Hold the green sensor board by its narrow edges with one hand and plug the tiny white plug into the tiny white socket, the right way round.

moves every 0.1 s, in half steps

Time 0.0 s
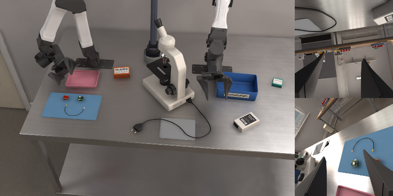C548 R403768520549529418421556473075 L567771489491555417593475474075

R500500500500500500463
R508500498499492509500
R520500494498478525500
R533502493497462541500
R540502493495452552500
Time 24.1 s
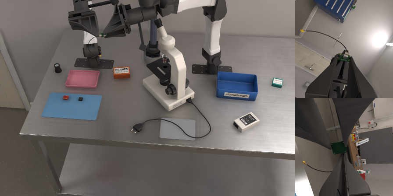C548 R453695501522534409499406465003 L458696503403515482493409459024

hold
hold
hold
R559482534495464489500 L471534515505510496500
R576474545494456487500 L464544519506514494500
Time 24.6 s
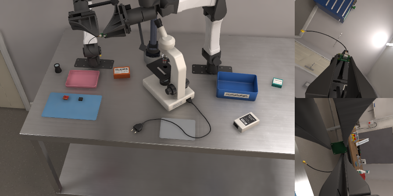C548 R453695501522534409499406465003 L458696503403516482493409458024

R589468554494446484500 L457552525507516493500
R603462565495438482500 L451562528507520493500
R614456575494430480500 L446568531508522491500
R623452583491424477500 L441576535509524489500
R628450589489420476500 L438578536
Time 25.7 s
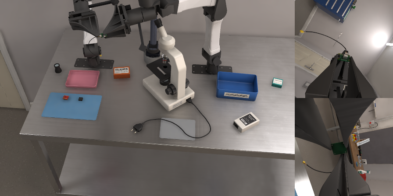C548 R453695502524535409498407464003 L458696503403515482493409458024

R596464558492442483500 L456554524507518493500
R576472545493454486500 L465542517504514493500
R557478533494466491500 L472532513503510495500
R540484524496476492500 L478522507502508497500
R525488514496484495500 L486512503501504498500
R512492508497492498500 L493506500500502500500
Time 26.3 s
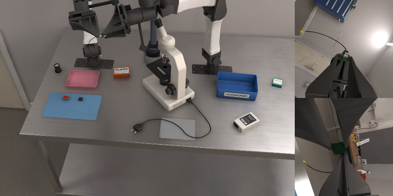C548 R453696501522535409499407464003 L458696502403515482493409458024

R501494503497498501500 L498500496500500500500
R488498497499506502500 L503492495499498502500
R479500491498510503500 L508486496498496503500
R478500490499512504500 L508484496
R481502492501510503500
R491498499500504500500 L502492501499500502500
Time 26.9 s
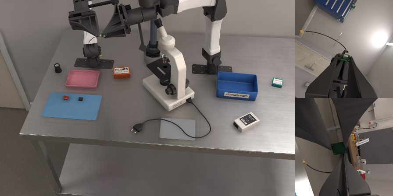C548 R452696501520534408499406465003 L459696502403515481494409458024

R501496503498500499500 L498496503500500500500
R502496504498498499500 L499496502500500500500
hold
hold
hold
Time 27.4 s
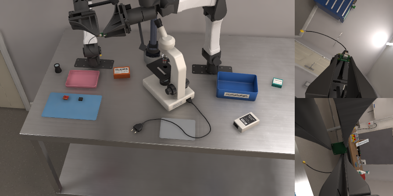C548 R452695501522534408499406465003 L458696502403515482494409459024

R499498502500500500539
hold
hold
hold
hold
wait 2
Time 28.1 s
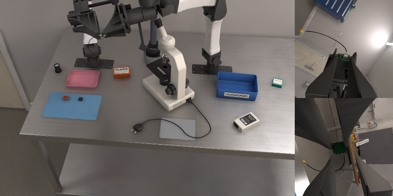C548 R452695501521534408499406465042 L458696502403515481494409459024

R500496507
R496492517
R486488525
R478486533
R463488535
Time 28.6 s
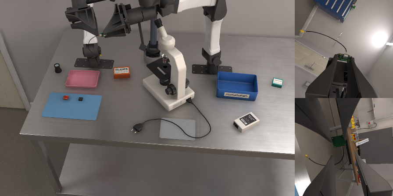C548 R450694505521534408499406465042 L458696502403515481494409459024

R453490536 L498500499502500501500
R453490531 L498510499521496504500
R461490530 L497520501545492508500
R477492521 L499530502568490513500
L502532501583488516500
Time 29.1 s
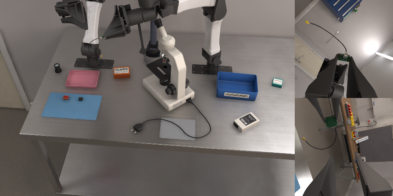C548 R440692512521534408498406465042 L459699502403515481500423436024

L502534504593486518500
L502532508595484519500
L500524512593484518500
L496520514593486518500
L496510514595486519500
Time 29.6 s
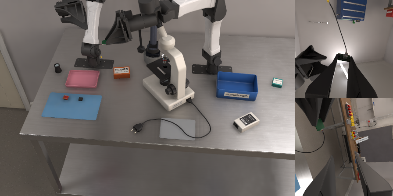C548 R439692512521534408498406465042 L459706505403515481519502402024

L496504514595486519500
L498496511595486519500
L497494508593486518500
L497490505594486517500
L496488499596486518500
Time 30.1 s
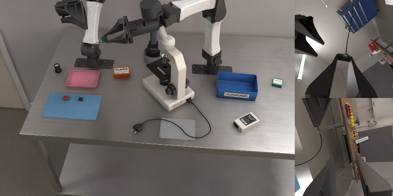C548 R439692512521534408498406465042 L458704508403515481524575438024

R511500502502500501500 L496484495596484518500
R523502501502502501500 L498478492596484518500
R534504503503504502500 L502476487593486518500
R538506504504506501500 L503474481592486520500
R538506508503508499500 L502478475584486517500
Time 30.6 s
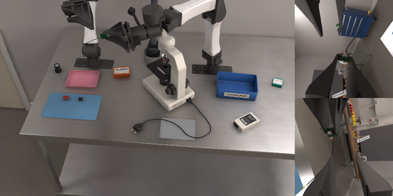C548 R446693512519537409498407462042 L458698505403515481512598514024

R537504510500508500500 L501482472575488513500
R532502506497508501500 L500492478549494509500
R527502496497506501500
R520506484497504501500
R513508477
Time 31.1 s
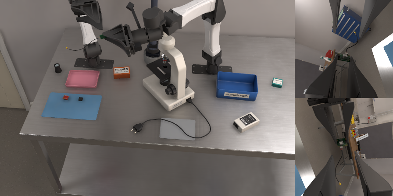C548 R453694512514535408497407464042 L459696502403516482507591542024

R506508480498502499500
hold
hold
hold
hold
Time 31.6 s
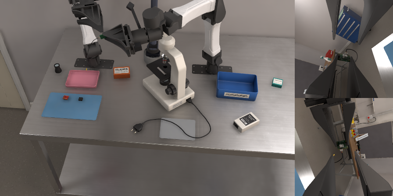C548 R453694510514534407496406465042 L459696502403516481507591541024

hold
R500508481
R501514469503500499500
R500514467
R501514465503498499500
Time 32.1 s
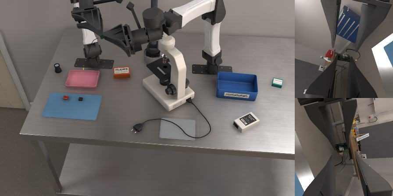C548 R454696506514535408496407464042 L458696502403516482507591541024

R502514468
R502510475
R503506485
hold
hold
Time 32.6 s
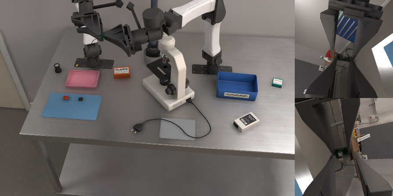C548 R454698501515536408496407463042 L459696502403516481507591541024

hold
hold
hold
hold
hold
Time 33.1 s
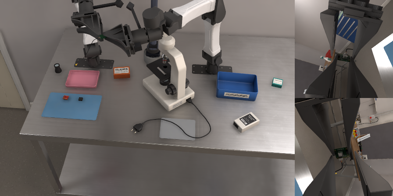C548 R454698501515536408496407463042 L459696502403516481507591541024

hold
hold
hold
hold
hold
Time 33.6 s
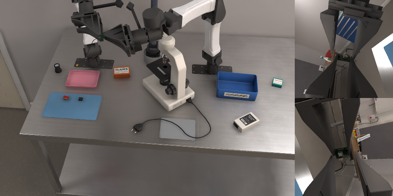C548 R454698501515536408496407463042 L459696502403516481507591541024

hold
hold
hold
hold
hold
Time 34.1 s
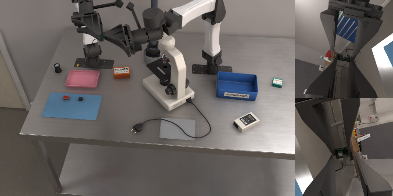C548 R454698501515536408496407463042 L459696502403516481507591541024

R501502498500500500479
hold
hold
R498500499500500500494
hold
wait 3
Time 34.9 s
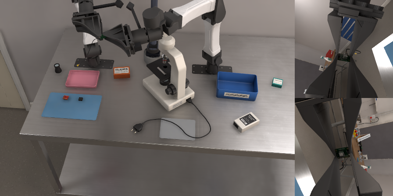C548 R454698501515536408496407463024 L459696502403515481507591541024

L500498500500500500518
hold
hold
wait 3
L509496501
L527494506
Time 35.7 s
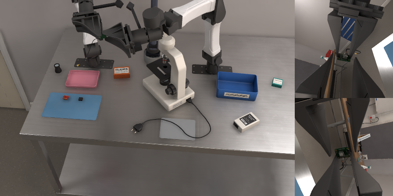C548 R454698501515536408496407463024 L459696502403516481507591541042

R498500503499500502500 L543488511
R496500514501498506500 L555482515
R491514513506496516500 L555476515
R489538502512492529500 L549478513
R483566486520488542500 L535484509
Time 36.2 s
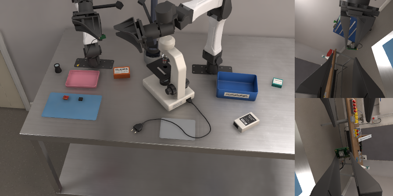C548 R453701503514541410507409459024 L470691504403515481506591541042

R474590474527482554500
R468602469531476559500
R459608471534472558500
R456606476536468555500
R454606482538464551500
